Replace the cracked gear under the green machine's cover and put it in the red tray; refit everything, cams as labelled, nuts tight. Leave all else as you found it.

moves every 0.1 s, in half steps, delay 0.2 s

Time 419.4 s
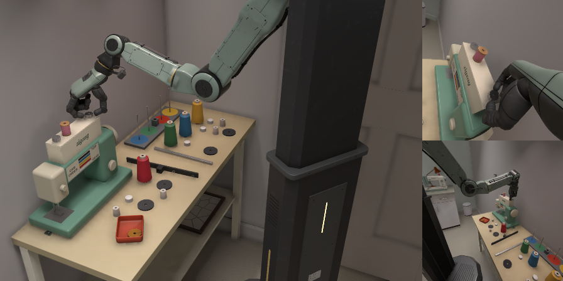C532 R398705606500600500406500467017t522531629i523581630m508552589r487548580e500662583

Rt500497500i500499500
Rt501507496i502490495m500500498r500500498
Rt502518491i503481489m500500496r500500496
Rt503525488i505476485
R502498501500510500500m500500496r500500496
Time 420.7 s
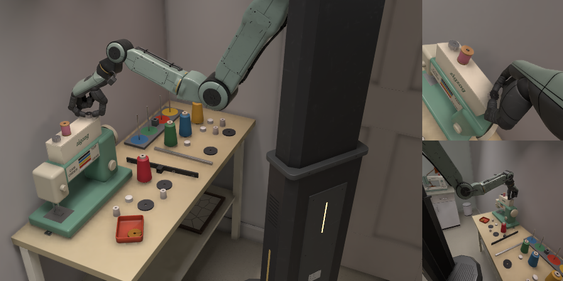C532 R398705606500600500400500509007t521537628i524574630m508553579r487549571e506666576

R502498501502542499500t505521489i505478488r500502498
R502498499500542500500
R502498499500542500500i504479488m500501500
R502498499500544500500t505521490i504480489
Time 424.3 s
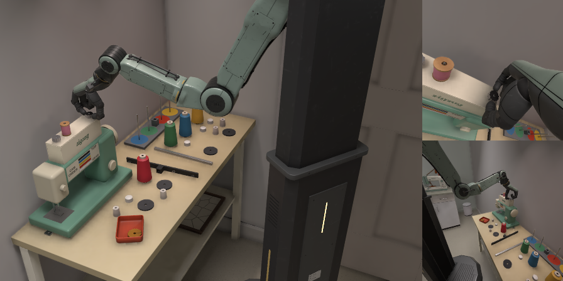C532 R398705606500600500418500557018t522531629i523582631m508553589r487549580e507667570

Rt500509500i501495500
Rt500497500i500495500
Rt500500498i500496498
Rt501511494i502487493m500500497r500500497
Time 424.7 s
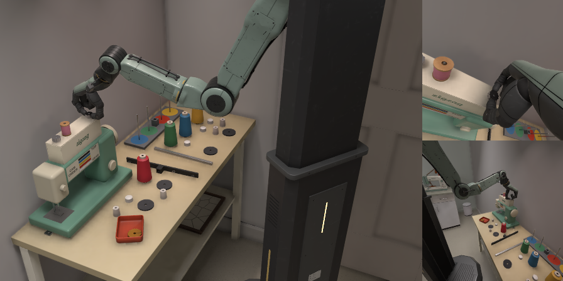C532 R399705606500600500418500557010t522536630i524577631m508553589r487549580e507667570

Rt502523489i504479487m500500496
R502498499500502500500t502521490i504481489r500500496
R499498498500516500500t502522489i502479488m500500496r500500497
R500498500500534500500t503522489m500500496r500500497
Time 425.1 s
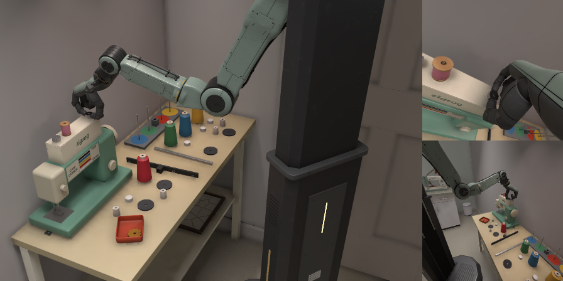C532 R399705606500600500418500558008t523536628i530574629m508553586r487549577e507667570

R503498503500540500500t504525488i499477488r500500497
R507496508500542500500t505524488m500500496r500500497
R507496508500542500500m500500496r500501497
R509498508500544500500t507522488i502478487r500501497
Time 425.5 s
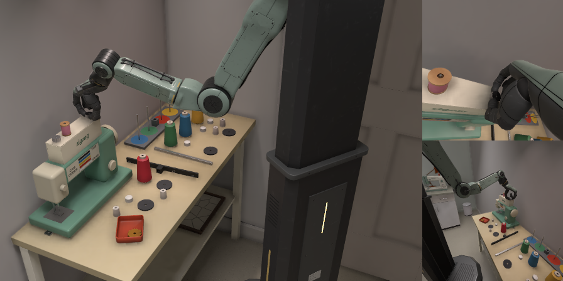C532 R398705605500600500434500575006t520538628i526573629m508553582r487549573e505666568

R509498508500544500500t507520490i502480489m500500497r500501497
R511498507500542500500t507519491i501482490m500501497r500501497
R511498509500528500500t505518492i502483491
Rt499513494i502487493r500501498
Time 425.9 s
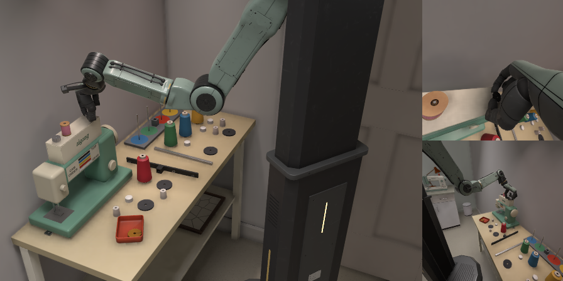C532 R397705605499600500459500591004t523539627i525572630m508553578r487550569e499664566

R517496509t499510495i499491495
Rt499508496i498493495
Rt499505498i500495497
Rt501503499i501498499
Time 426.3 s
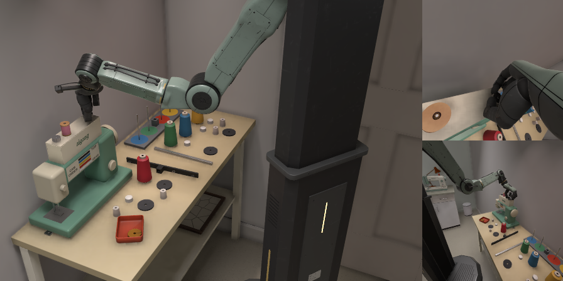C532 R396705605500600500466500594003t524540627i525570629m508554576r487551567e496662566

R519498509500504500500t501501500i501500500
R519498509500506500500t501500500i501500500
Ri501500500
R514500504t499500499i500500499
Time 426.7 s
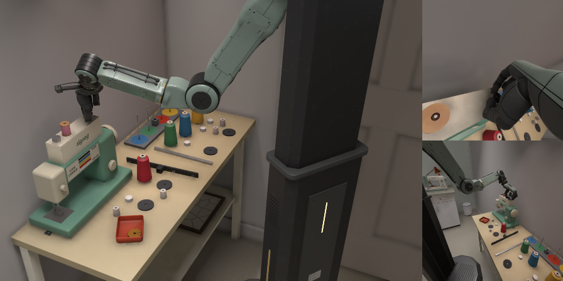C532 R397705605500600500467500594006t525538628i526571630m508554576r487551567e496662566

Rt497499499i500501499
Rt496494499i499506499m500499504r500499504
Rt495491501i499509499m500500507r500498506
R502500501t495491502i498509500m500500507r500499508
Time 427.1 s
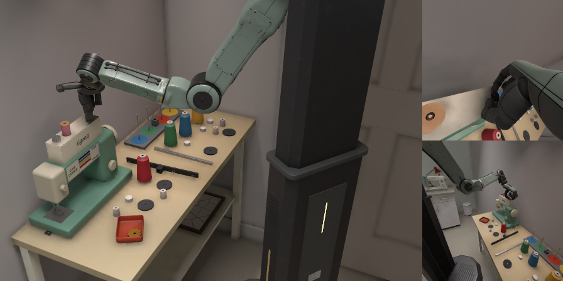C532 R398705606500600500469500595010t526536628i526575630m508554576r487551567e496662566

Rt497497501i497503501m500500507r500499507
Rt500499500i498501501m500499506r500499506
Rt501502499m500499505r500499504
Rm500500503r500499503
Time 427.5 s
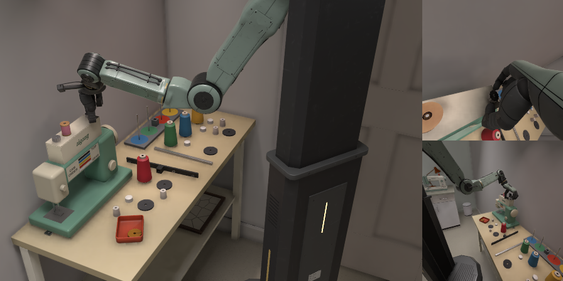C532 R399705606500600500469500595022t521527629i523583630m508553585r487549576e496662566

Rm500500502
Rt500501500
hold
R501500502500496500500
R501500502500484500500
R501500502500470500500
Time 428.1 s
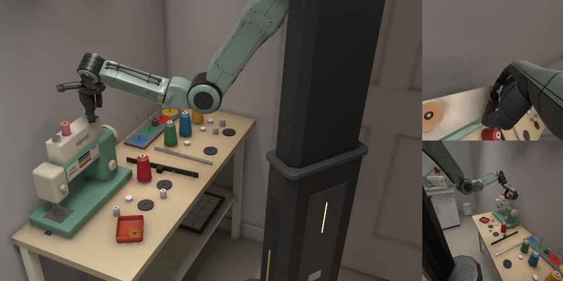C532 R399705606500600500469500595020t522529629i523583631m508553589r487548580e496662566

R502498501500462500500
R502500501500460500500
R500500500498460501500
R498500501498464501500
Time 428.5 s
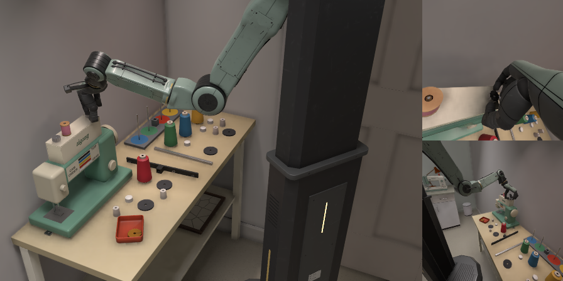C532 R399705606500600500450500587020t522529629i523583631m508553589r487548580e501665567

R498500501501478502500
hold
hold
Rt500502500i500498500
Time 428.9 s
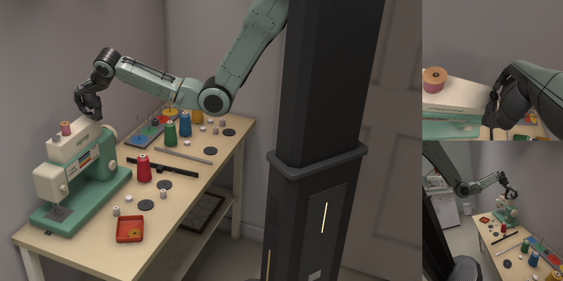C532 R399705606500600500430500572020t522529629i523583631m508553589r487548580e505666569

Rt500506500i500494500
Rt500509500i501491500
Rt500510500i500495500
Rt500501500i501495500
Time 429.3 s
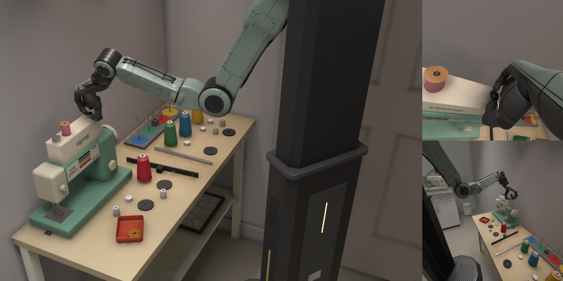C532 R399705606500600500430500571015t522532629i523580631m508552589r487548580e505667569

Rt501501498i501494498m500500499r500500499
Rt502511493i503484492m500500497r500500497
Rt503521488i505477485m500500496r500500496
R502498499500502500500t503524488i505477485m500500496
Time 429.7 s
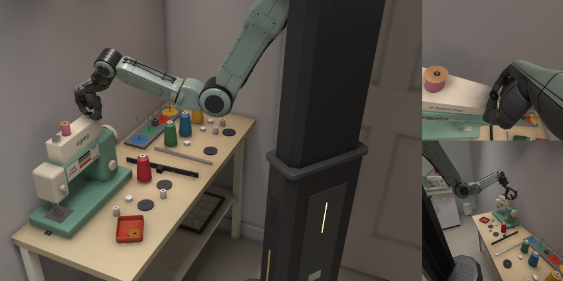C532 R399705606500600500430499572011t522534629i524576631m508553589r487548579e505667569

R501496498500514500500t502526488i505475486m500500496r500500496
R499496498500528500500m500500496
R499496498500532500500m500500496r500500497
R501498498500532500500m500500496r500501497
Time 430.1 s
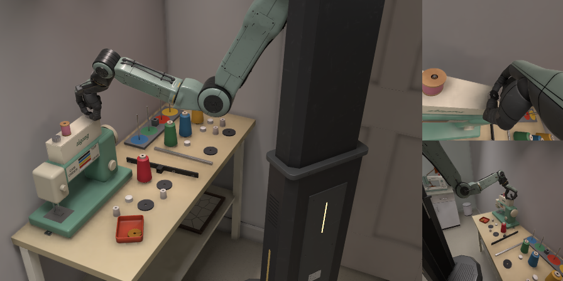C532 R399705606500600500436500577008t522536628i524574630m508553584r487548575e505666568

R502498499500534500500t504523488i504477486m500500496r500501497
R502498499500530500500t506522489i504478487m500500497r500501497
R502498499500518500500t507521490i503480489m500501497r500501497
Rt508520490
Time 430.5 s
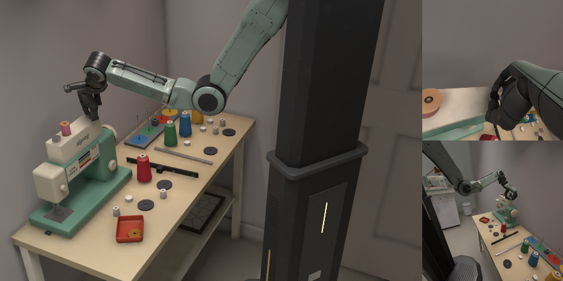C532 R399705606499600500455500589007t519536628i525573630m508553579r487549571e500664567

Rt508519491i503481490m500501498r500501498
Rt508518491i503482490r500502499
hold
Rt507517493
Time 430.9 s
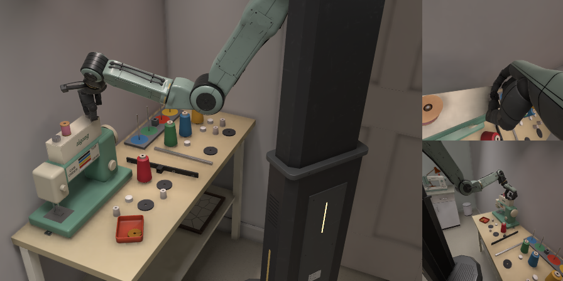C532 R399705606499600500462500592008t519536628i527573630m508554576r487550568e499664566

Rt502508497i492491495
R499498502499502498500t498499500i493501500r500499500
Rt499499500i495503501
R506500507500504500500t500498500i499502500
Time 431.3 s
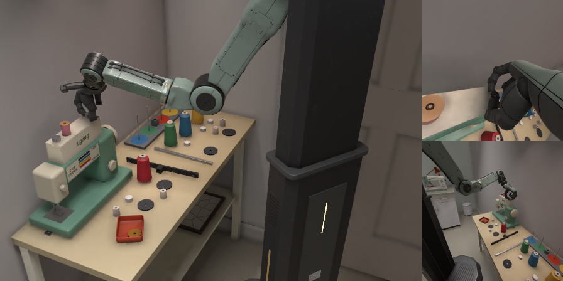C532 R398705605499600500462500592006t520537628i533571630m508554576r487552568e499664566

Ri499502500
Rt501498500i499502500m500500502r500499501
Rt501495500i499507500m500499503r500499503
R500502500t502491499i497511499m500499507r500499506
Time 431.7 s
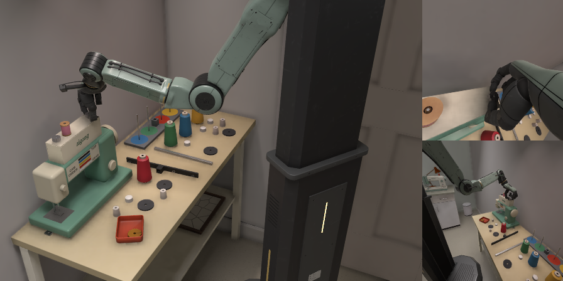C532 R399705606500600500464500593011t519534629i530575631m508554576r487551568e498663566

R499502498t503493500i496508500m500500507r500499507
Rt502498500i495503500m500500507r500499507
Rt501502500m500500507r500499506
R501498498t500503500i497499500
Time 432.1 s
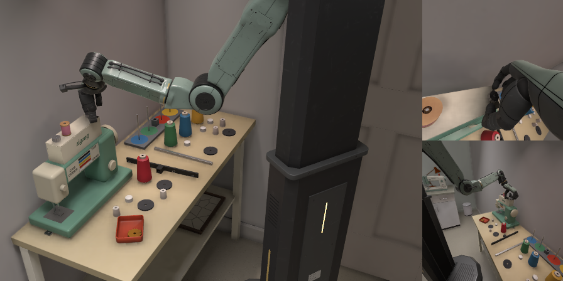C532 R399705606500600500464500593024t522526629i526585631m508553583r487549574e498663566

hold
Rr500500501
Rm500500501
hold
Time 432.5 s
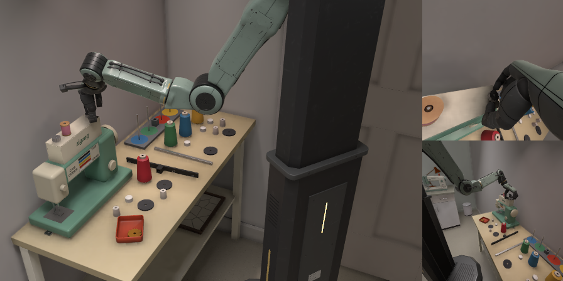C532 R399705606500600500464500593020t522529629i523584631m508553589r487548579e498663566

R500496500t501497500i500502500
R500480500
R500464500t500498500
R500452500t499496500i499504500
R502444499t498493505i498507504
R506434498t495490510i497510509
